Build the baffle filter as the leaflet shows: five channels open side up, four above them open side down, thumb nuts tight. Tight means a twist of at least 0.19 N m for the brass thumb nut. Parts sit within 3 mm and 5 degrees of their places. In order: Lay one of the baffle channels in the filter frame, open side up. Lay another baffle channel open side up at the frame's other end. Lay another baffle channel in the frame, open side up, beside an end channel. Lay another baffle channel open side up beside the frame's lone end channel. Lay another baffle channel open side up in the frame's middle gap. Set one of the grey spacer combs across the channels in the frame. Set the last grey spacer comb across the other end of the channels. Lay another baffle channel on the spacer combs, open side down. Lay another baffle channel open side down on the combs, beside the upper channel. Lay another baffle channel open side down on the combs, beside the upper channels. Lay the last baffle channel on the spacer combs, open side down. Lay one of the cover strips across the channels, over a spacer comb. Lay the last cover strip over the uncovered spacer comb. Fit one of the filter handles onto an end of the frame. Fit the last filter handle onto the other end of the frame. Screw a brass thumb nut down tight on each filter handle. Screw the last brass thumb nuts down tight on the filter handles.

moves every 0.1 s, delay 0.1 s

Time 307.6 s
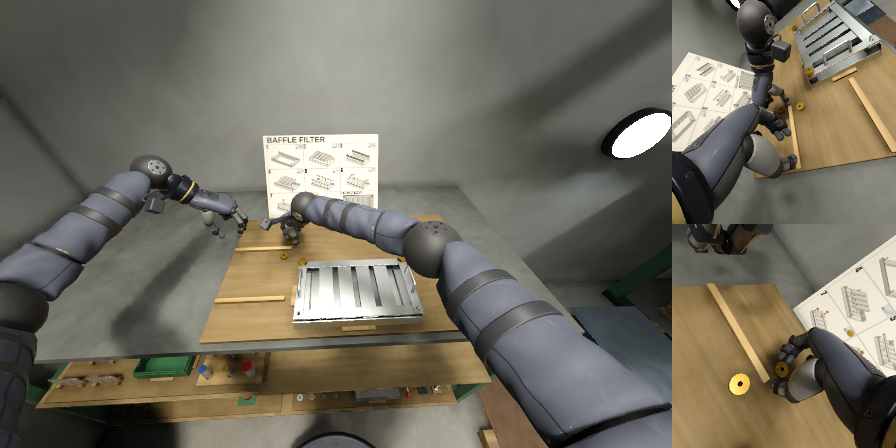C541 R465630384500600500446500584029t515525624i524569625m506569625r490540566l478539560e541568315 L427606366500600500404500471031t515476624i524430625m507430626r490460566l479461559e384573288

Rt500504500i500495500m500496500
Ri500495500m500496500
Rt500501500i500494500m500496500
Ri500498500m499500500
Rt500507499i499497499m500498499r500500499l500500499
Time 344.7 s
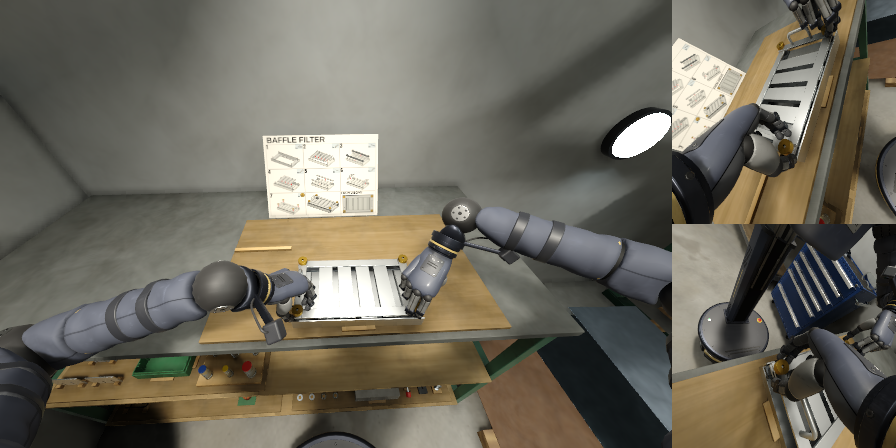C541 R550619319500600500431500427028t515526624i523569625m507569626r490540566l478539560e621562287 L480619316501600500431501428028t515473625i524433625m507428626r490460566l479461560e385589281

Rt500505500 Lt500499500i500505500
R498499499500502500500t500504500 L497499502i500505500
R499499500500501500500t500501500i500499500m500498500 Lt500492498i499504499m500503499
Rt501508497i500495499m499495498r500500499l501501499 Lt501482495i498508497m500507498r500500498l500500498
R499500499t502517494i499491498m499491497r500500497l501500497 Lt502474490i498512495m500511496r500500497l500500497
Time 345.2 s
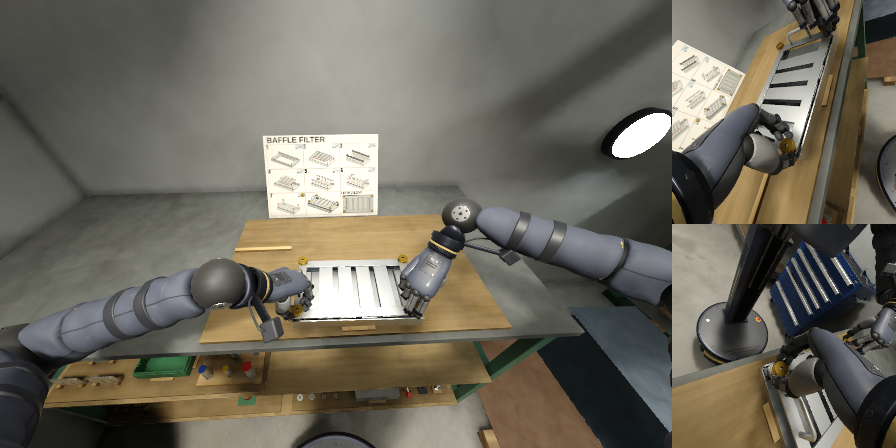C541 R549618319500600500429500429023t515530625i523568626m507568626r490540566l478539560e621562287 L479618316500600500430500429022t515471625i524437626m506431625r490460566l479461560e385588281

Rt502522492i499489497m499490496 Lt502474490i498513495l501500497
R499500500500505500500t502522492r500500497l501500497 L499500501500505500500t503475490i497515495m500508497r500500497l501500497
R499499500500512500500t503524491i499490497m500492497r500500497l501501497 L500499501500512500500r500500497
R499499499500516500500 L500499502500516500500l500500498
R499499499500517500500r500500497l500500498 L500499502500518500500t502476491i498515495r500500497l500500498
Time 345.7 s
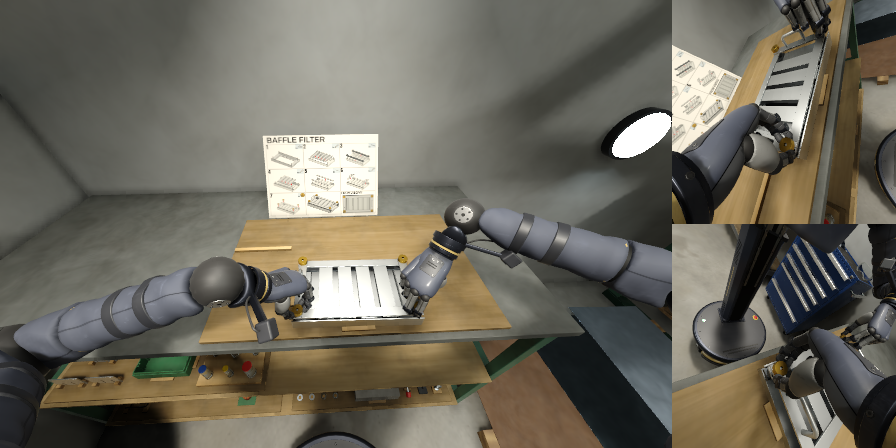C541 R549618318501600500422500437018t514532624i524565625m506564624r490540561l479540555e623562284 L479619316500600500422500437017t517468624i524436626m506435624r490460561l479461555e383587280

R499499500501518500500r500500497l500500498 L500499501500518500500
R499499500501518500500l500500498 L500499501500517499500t498475491r500499497l500499498
R499499500500512501500 L500499500500512499500
R499499500500505501500t505524491r499501498l500501498 L500499500500506499500
Lr499499498l500499499
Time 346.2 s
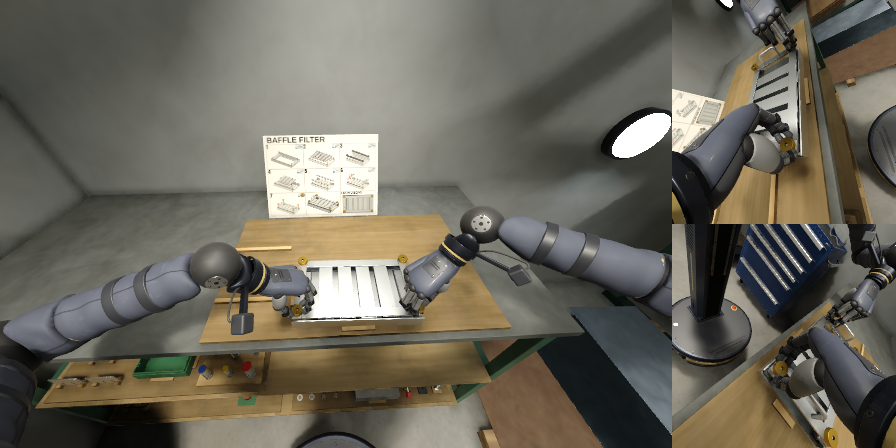C541 R549618318500600500408500460018t513532624i524564625m506565625r491540558l479540553e627562278 L478619316500600500409500459017t519468624i524437626m506436624r491459558l479460553e382585280

hold
R498499500500501500500 Lt496475491l500499499
R498499500500506500500t506524491r500502499l500501500 L500500500500505500500
R498499500500512500500e505494493 L500500500500512500500t496475490r500498499l500499499
R499499500501516500500 L500500500500517500500
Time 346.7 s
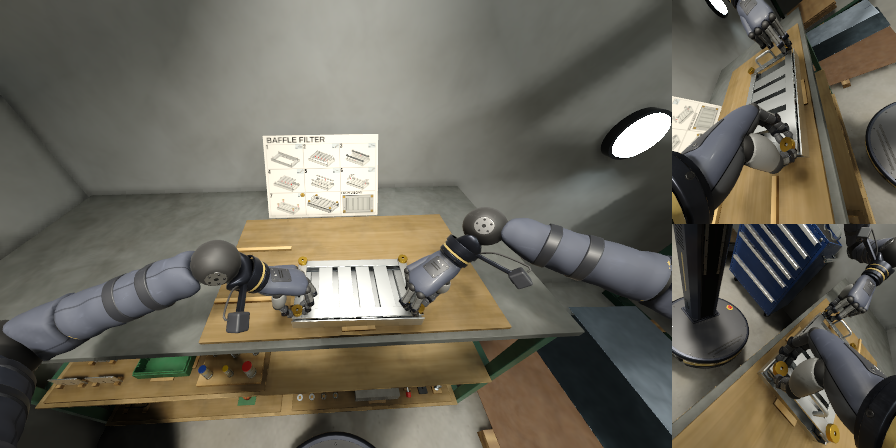C541 R549618318501600500405501468018t513532624i524564625m506565625r490542556l478542551e628561277 L478618316500600500405500468017t518468625i524437626m506436624r490458556l478459551e382584281

R498499500501518500500 L500500500500518500500
R498499501500518500500t507524491i497490497 L500500500500517500500
R499499501500517501500 L501500500500517500500
R499499501500512501500 L501500500500513500500t495476490
R498499501501506500500
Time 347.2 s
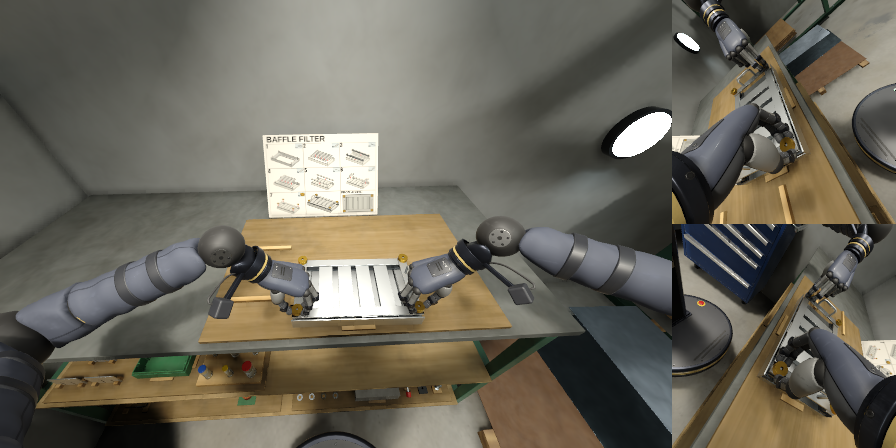C541 R549618318500600500400500496018t513532624i523564625m506565625r490543556l478542551e631559271 L478618316500600500400500496017t518468624i524437626m506436624r490457556l478458551e385584284

hold
R499499501 L500499500
Rt509524491
R499499501500505500500 L500500500500506500500
R499499501500512500500 L500500500500513500500
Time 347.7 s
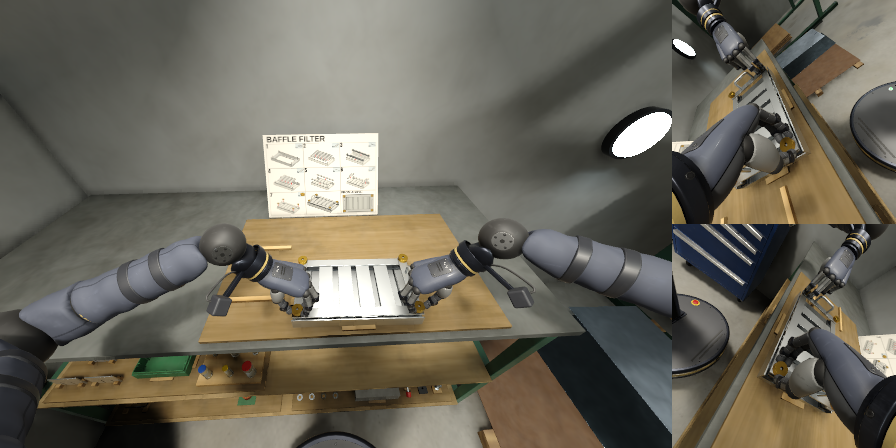C541 R549618318501600500400501500018t514532624i523564625m506565624r490543556l478542551e632559270 L478618316500600500400500500017t518468624i524437626m506436624r490457556l478458551e385584284

R499499501500517501500 L500500500500516500500t494476490i497514495
R499499500500518501500 L500499500500517500500
R499499500501518500500 L500499500499518500500
R499499501501518500500 L501500500499518500500
R499499501500513500500 L501500500500513500500
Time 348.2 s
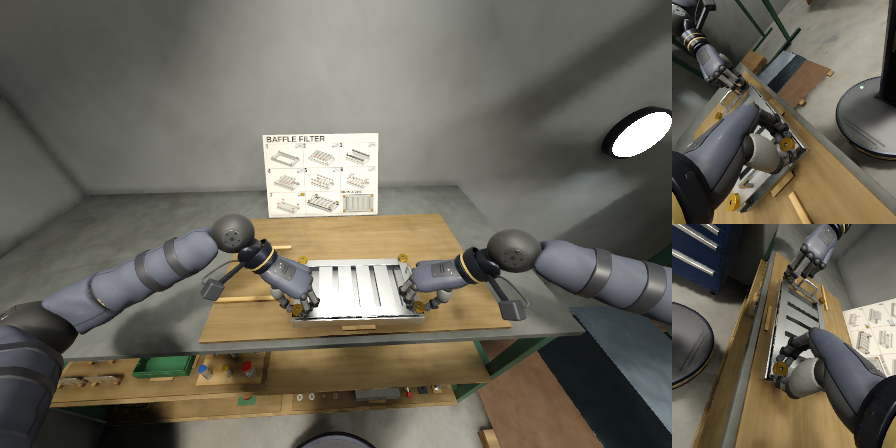C541 R549618318501600500405501531018t514531624i523564625m506565624r490543556l478542551e634559264 L478618316500600500405500531017t518468624i524436626m505436624r490457556l478458551e390584289

Lt492476490
hold
hold
R499499501501508500500 L500499500500508500500
R499499501501515500500 L500499500500515500500e508496509
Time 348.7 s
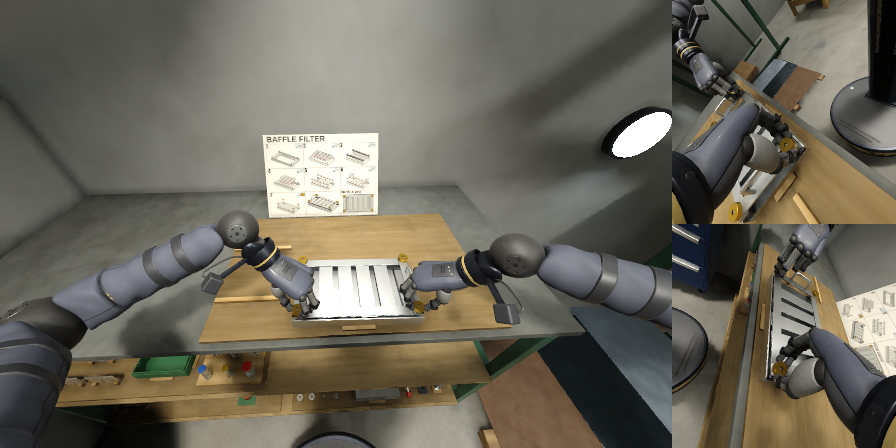C541 R549618318501600500408501539018t513532624i523564625m506564624r490543556l478542551e635558263 L478618317500600500408500539017t518468624i523436626m505436624r490457556l478458551e391584290

R499499501500518500500 L500500500500517500500
R499499501500518500500 L500500500500517500500t490476490m501506498
R499500501501518500500t511524490i498489496 L500499500500518500500
R499500501501517500500 L501499501500517500500
R499499501500511500500 L502500501500511500500i499512496
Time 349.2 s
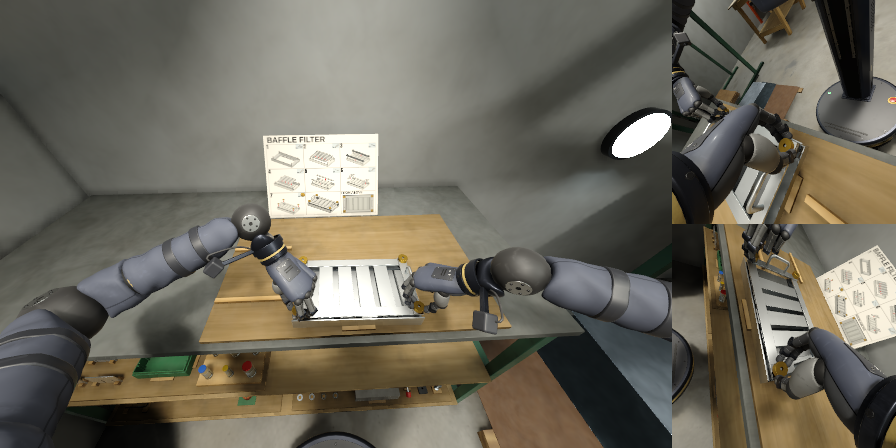C541 R549618318501600500424501565017t512532624i524564625m506564624r490543556l478542551e635559262 L478618317500600500424500565017t517468624i523438625m506435624r490457556l478458551e397584296

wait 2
L501500500
Rt510519494i498493498m500494498 Lt496482494i498508498m500506498
Rt504506498i499497499m500498499 Lt498494498i499503499m500502499
Rt500499500i500501500m500501500 Lt500501500i500499500m500499500
Rt500498500i500502500m500502500 Lt500502500i500498500m500498500
Rt501498500i500504500m500504500 Lt499503500i500497500m500496500
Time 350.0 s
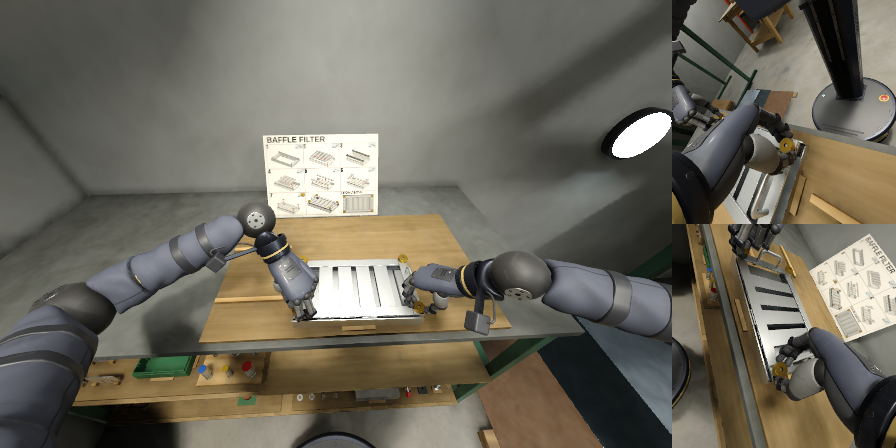C541 R549618318501600500426501568021t511529624i524565625m506565624r490543556l478542551e635559262 L479618316500600500427500568021t516471624i525436625m506434624r490457556l478458551e398584296

Rt501498500 Lt499503500i500496500m500495500
R500500500i500502500m500501500 Lt499503500m500497500
Ri500499500 Lm500501500
R500500500500498500500i500499500 L500500500500497500500t500502500i500498500r500502504l500502504
R500500500500484500500t501498500r500499502l500499501 L500500500500484500500i499498500m500501501l500501503
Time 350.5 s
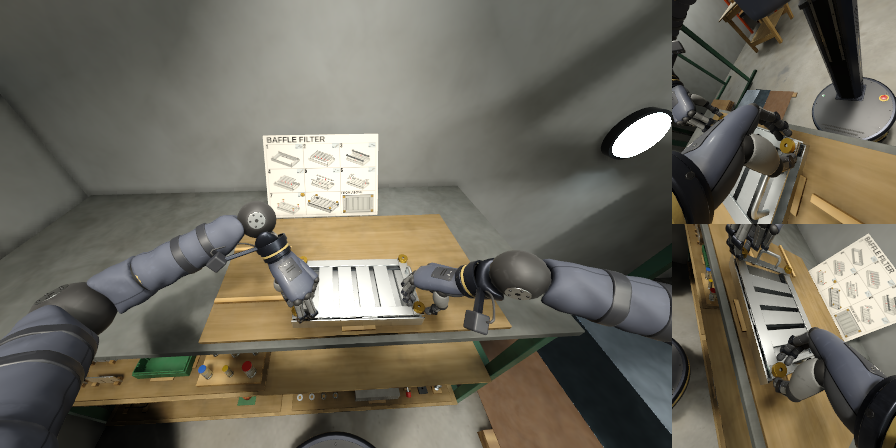C541 R549618318501600500426501567025t512527624i524567625m506567624r490543556l478542551e635559262 L479618316500600500425500567028t515475624i525432625m506432624r490457556l478459551e397584296

R501500500500470500500t502498500i500501500m500501500r500497503l500500503 L499500500500470500500i499499500r500502507l501502506
R500500500500463500500i500502501m500502501r500498506l500499503 L499500499500463500500r500500504
R499499501500460500500t502499501r500499504l501497504e493498519 L499500499500460500500r500500503l500500503
R499500501499457500500r500500503l501498505 L500500499500458500500r500500502l500500502
R500500501499455500500i500501500r500501504l500500503 L500500500501455500500r500500502l500500502
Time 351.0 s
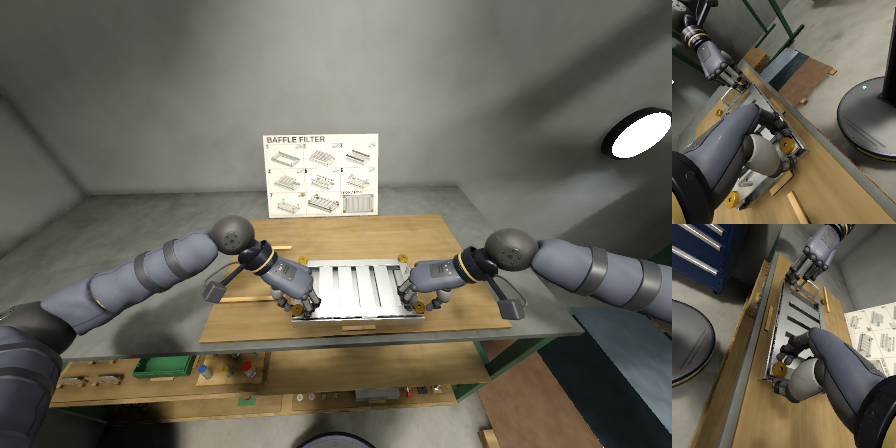C541 R549618319501600500400501506029t514524624i524569626m506569625r490540562l479539556e632559269 L479618316499600500400499505029t515475624i524431625m506431625r490459563l478460557e386584285

R500500500499453501500t501500500l500501503 L500500500501453500500r500500502
R500500500500451501500r500500502l500500502 L500500499500452499500r500500502
R500500500500451500500r500500502e475503537 L501499499500452499500l501500501
R500500500500466499500r500499501 L500499500500465500500r500501501
R500500501500486499500 L500499501501485500500
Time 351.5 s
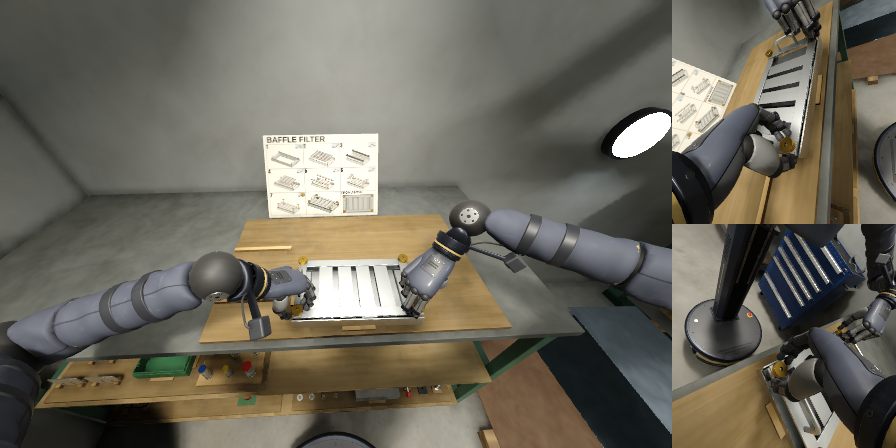C541 R549618318500600500427500431030t515524624i524569625m506569625r490541566l478539559e622561286 L479618316500600500428500431029t515475624i524431625m506431625r490459566l479461559e384587281

hold
L501500499500500500500
R500500499500500500500
hold
hold
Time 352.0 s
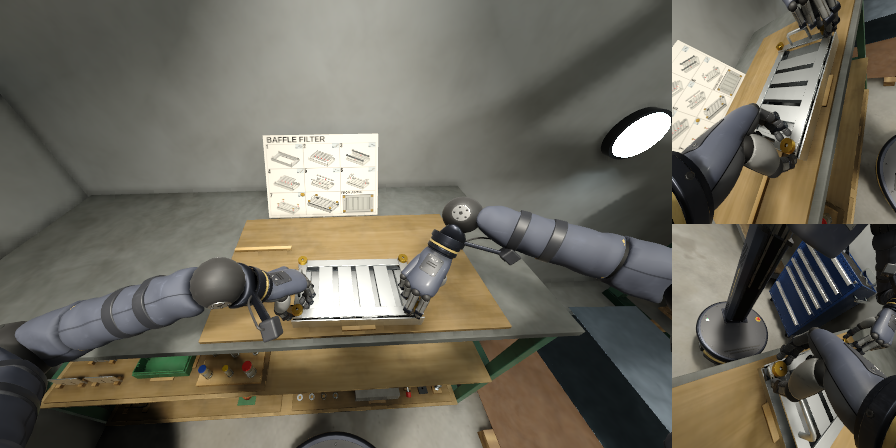C541 R549618318500600500429500429030t515524624i524569625m506569625r490540566l478539559e621561287 L479618316500600500430500429029t515475624i524431625m506431625r490460566l479461560e385587281

hold
Rt500505500i500495500m500495500 Lt500495500i500505500m500505500
R500500499
Rt500505500i500495500m500495500 Lt500495500i500505500m500505500
Rt500505500i500494500m500495500 Lt500498500i500506500m500505500
Rt500501500i500499500m500499500 Lt500495499i499503499m500502499
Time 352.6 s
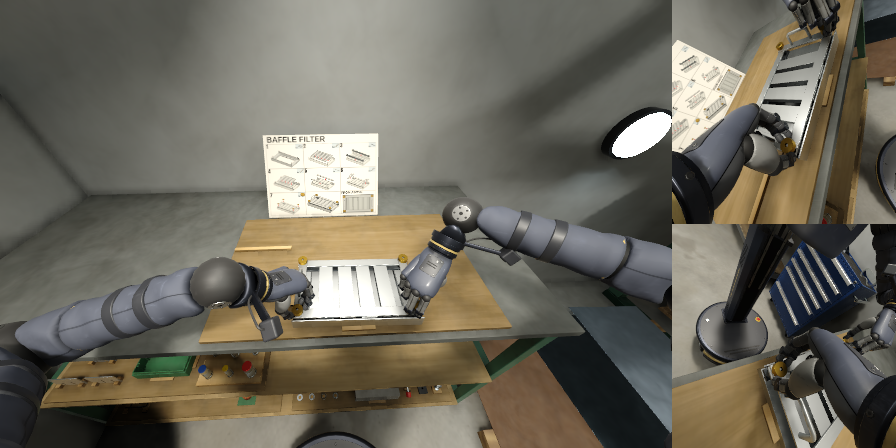C541 R549618318500600500429500429021t515529625i524564626m506564626r490540566l478539559e621561287 L479618316500600500430500429021t515472625i524436626m506436626r490460566l479461560e385587281

Rt501510497i499495498m500496498r500500499l501500499 Lt501485496i499507498m500506497r500500498l500500498
Rt502519494i498491497m500492496r500500497l501500497 Lt502476492i498510496m500510495r500500497
Rt503526490i498487495m499488494 L499500500500501501500t503475491i498512496m500511495l501500497
R500499500500507500500r500500497 L500500500500507500500t503474490i498513495m499512495r500500497
R500499500500514500500i498487496m499488495r500500497l501501498 L500499500500513500500t503475491r500500497l501500498
R500499500500516500500l501501498 L500499500500516500500i498513496l500500498
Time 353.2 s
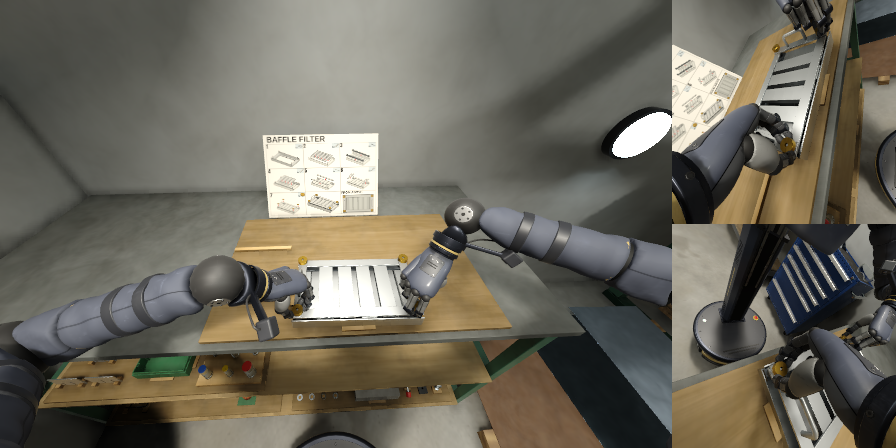C541 R549618318501600500422500437017t514531624i524563625m505563625r490540562l479539556e623561285 L479618316500600500423500436017t516469624i524436625m505438625r490460562l479461556e384586281

R500499499500517500500r500500497l501501498 L500499500500517500500t501476491r500500497l500500498
R499499499500517500500r500500497l500500498 L500499500500518500500
R499499500501516500500 L500500499500516500500i498514495m501509496r500499497l500499498
R500499500501510501500t508524491r500501498l500500498 L500499499500510499500
Lt495476491i498515495r500499498l500499498
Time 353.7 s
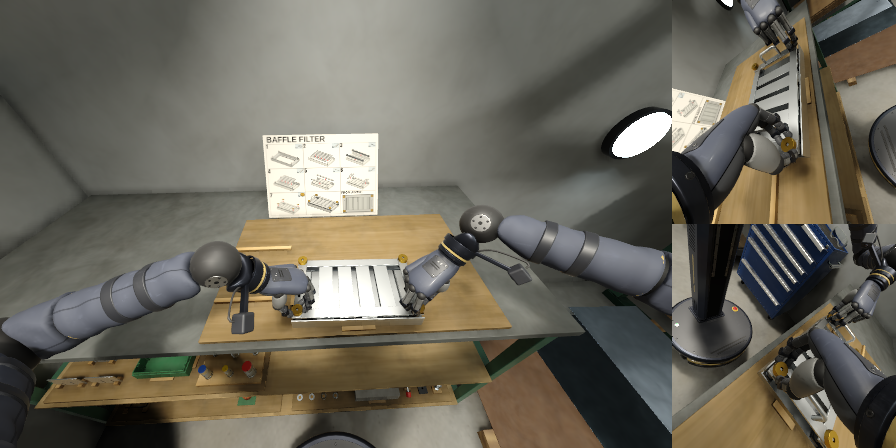C541 R549618318500600500408500460016t510532623i525562625m505564625r490540558l479540553e627561278 L478618317500600500409500460017t520469624i524436625m506439624r490459558l479460553e382583281

R499499501500501500500t511524491m500487495r500501498l500501498
hold
Lt493476490r499499499l500499499
R499499500501502500500t512524491i497488496r499502499l500501499 L500500498500502500500
R499499500501508500500 L500500498500508500500
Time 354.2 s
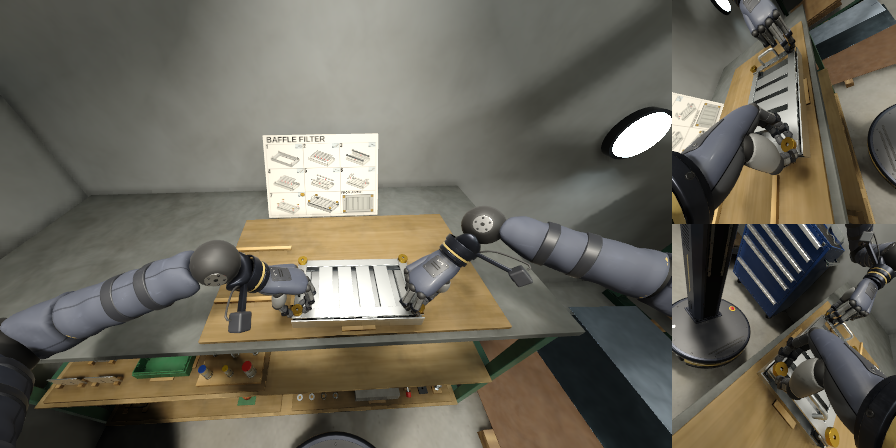C541 R549618318500600500408500461016t510531624i525562625m506563625r490541556l478541551e627561278 L478618317500600500408500461017t520469624i524436625m506438624r490459557l478459552e382583281

R500499500500514500500e506496490 L500499499499514500500t493476491r500498499
R500499500500516500500 L500499499499517500500
R500499500500517500500t513525491 L500500499500517500500t492477491
R500499500501518500500 L500500499500517500500
R500499500501517500500 L500499499500517500500t490477491
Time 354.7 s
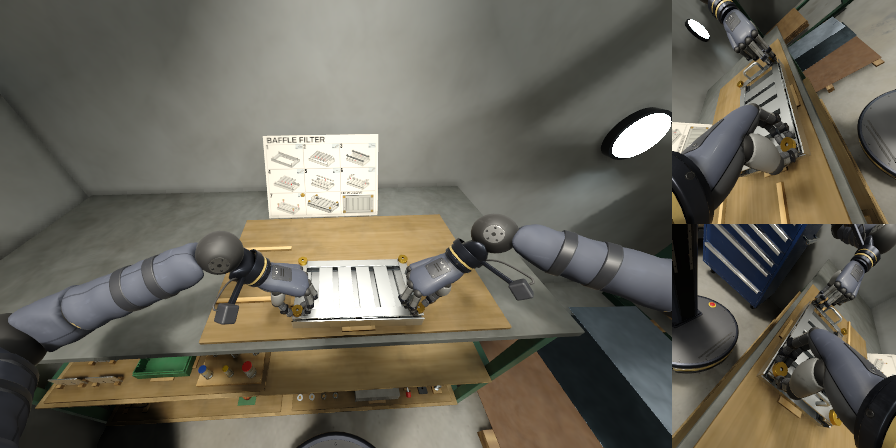C541 R549618318500600500401500488016t510532624i525563625m506562625r490543556l478542551e631560272 L479619317500600500401500488016t521468624i524436625m505438624r490457556l478458551e384583283

R500499499500511500500t514525491i496486495m500489495 L500499499500511500500
R500499498
Rt516525491m499491496
hold
L500499497500502501500t492476491m501507497
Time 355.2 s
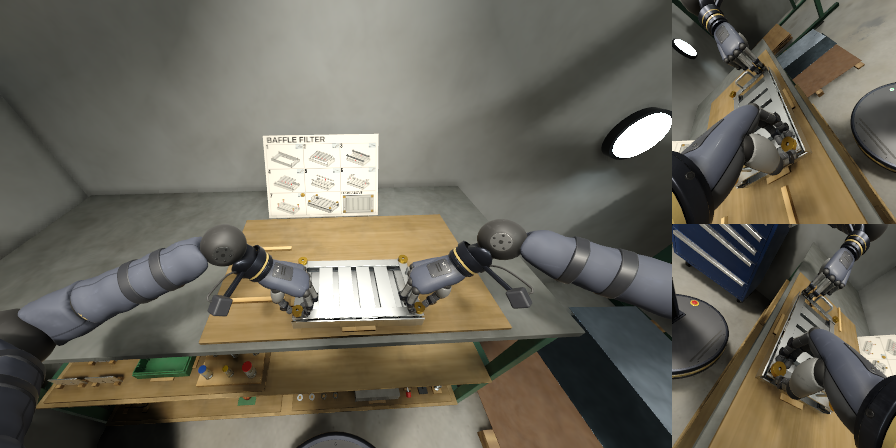C541 R549618318500600500400500497016t511531624i524564625m505560624r490543556l478542551e632560270 L479619317500600500400500497016t517469624i524435626m506439624r490457556l478458551e385583284

Rt517525490 L500500497500508501500
Ri498483494m501495498 L500500497500514500500
L500499496500518500500t498478492
L499499495499518500500t507485495i497517494
L498499495499518501500t513486495i497516495m499508496
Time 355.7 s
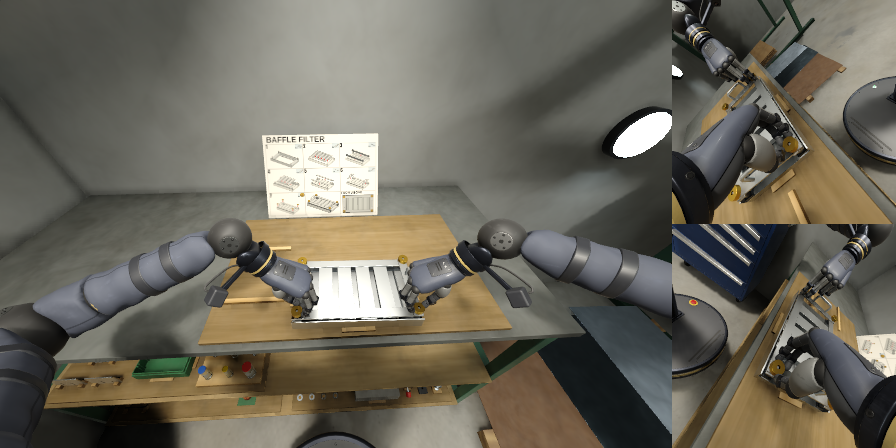C541 R549618318500600500400500498014t514533624i525565626m506558623r490543556l478542551e631560269 L479619317501600500402501520002t503457620i524436625m507443623r490457556l478458551e388583286

Ri496481493 L497499494500517501500m499508497
L497499494500511501500
Lt512485495i498517495
Lm500506497
Lt512485495i498518495m500507497
Li498517495
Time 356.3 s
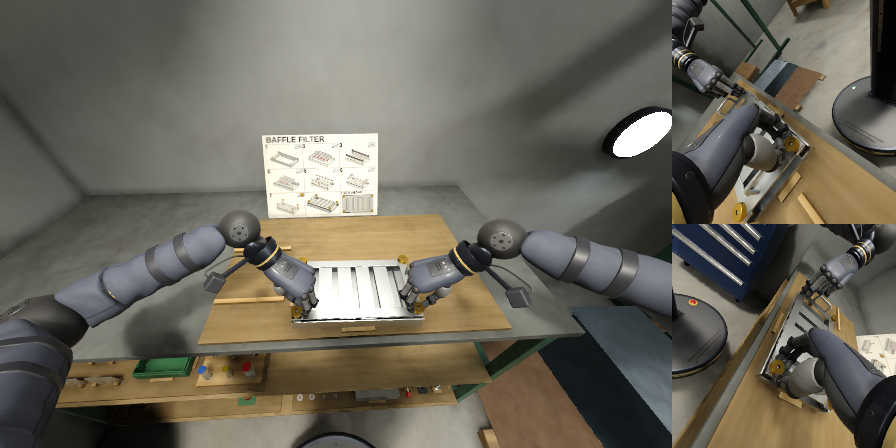C541 R549618318500600501400500498014t514533624i525565626m506558624r490543556l478542551e631560269 L479618317501600500406500535001t505457620i524436626m506446623r490457556l478458551e390584289

L496499493t511490497i498514495m500504498r500501502l500501501
L495497493t508501502i499508498m500498501r500501504l501503503
L495494494t507509503i500503499m500494502r500504507l501502507
L495491494t507510504m500493502r500502508
L496490494t510509503m500494501
L497493497t510507502i499504498l500500502
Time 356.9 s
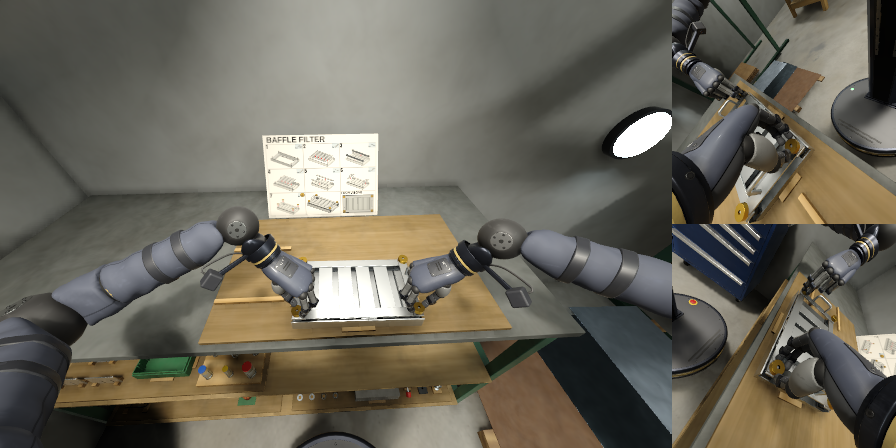C541 R549618319500600501400500498014t514532624i524565626m506558624r490543556l478542551e632560270 L479615316500600500407500536014t512467624i524439626m506437626r490460565l479461558e390583290

Rm500497499 L499495499t504501500i500501499
L500496499t500499500m500501500r500500501l500500501e499495502
Li500499501m500502500
hold
hold
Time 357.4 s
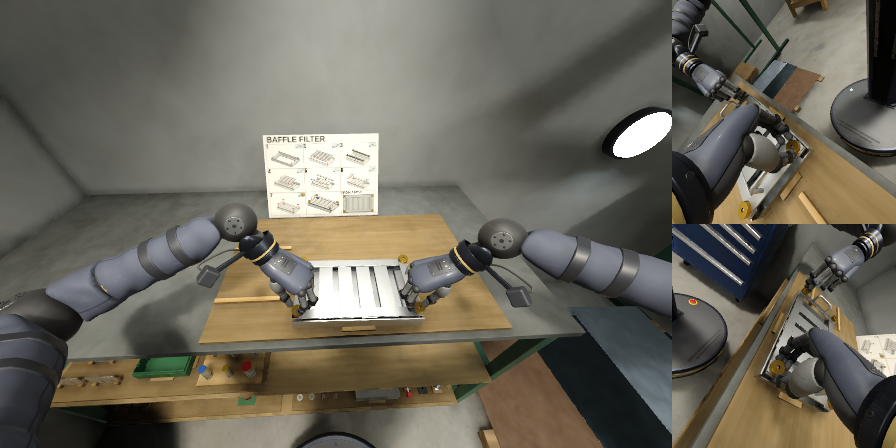C541 R549618319500600501400500498014t514532624i524565626m506558624r490543556l478542551e632560270 L479614316500600500407500536013t515468625i523439626m506439626r490460566l479461559e390581291

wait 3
L500499498
hold
L500499498
Ri496480492
hold
hold
L500499498500496500500t500507500i500492500m500492500
L500499498500491500500t500508500
L500499498501483500500i500493500m500493500
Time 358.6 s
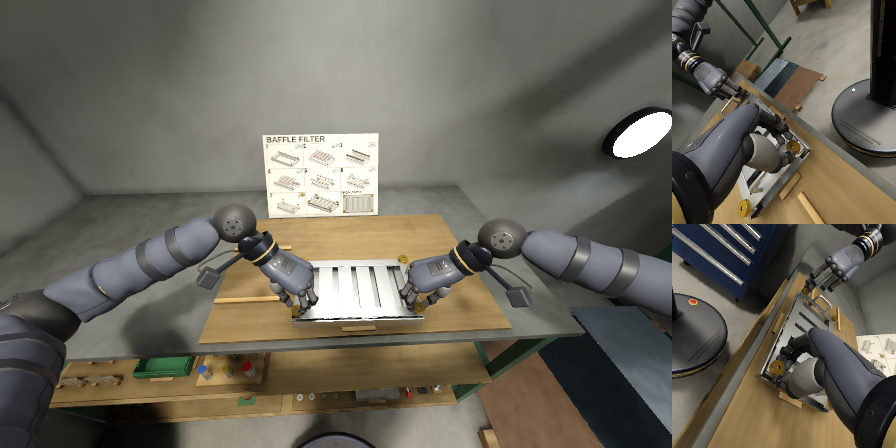C541 R549618319500600501400500498014t514532624i523565625m506558624r490543556l478542551e632560270 L479614316500600499404500529023t515472625i523434626m506434626r490460566l479461559e389581290

L500499498501476500500i500497500
L500499498500472500500
L500500498500469500500
L500500498501468500500
L500499498501468500500
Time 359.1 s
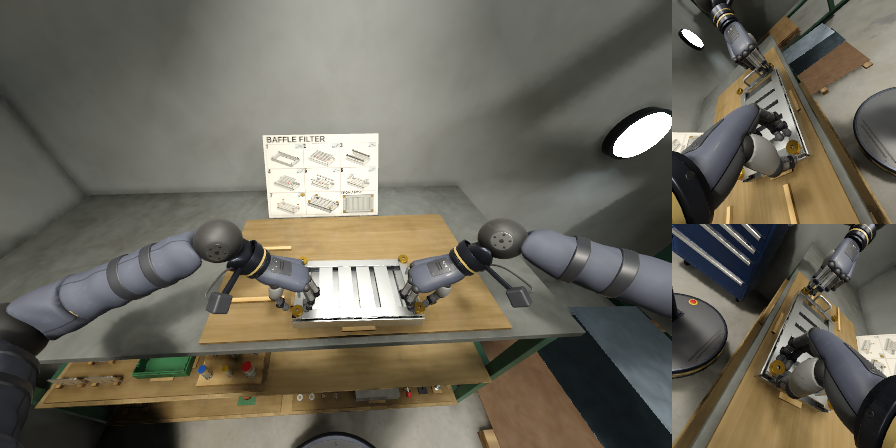C541 R549618319500600501400500498014t514532624i523565625m506558624r490543556l478542551e632560270 L479614316499600500403499477029t515475625i523431626m506431626r490460566l479461559e383580283

L500499498500469500500
Rm500498500 L500499498500471500500
L500499498500476499500
L500499498501481499500
L500500499501487500500
